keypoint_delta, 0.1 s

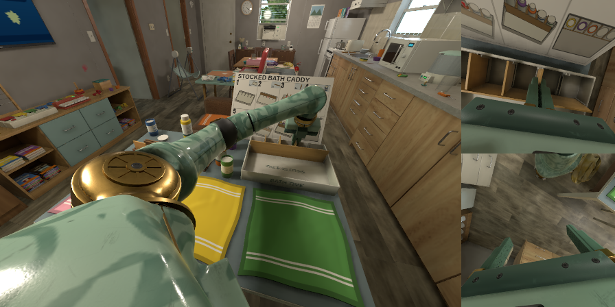R 398 195 -199, 0 100 0, -47 0 88, 110. L 262 369 550, 9 95 31, 97 -1 -25, 3. Base. Head 62 38. Camera 433, 0 61 79, 100 0 0

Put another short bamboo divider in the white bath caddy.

R500500500 L501503500495499500503499497 B500500500 E500500
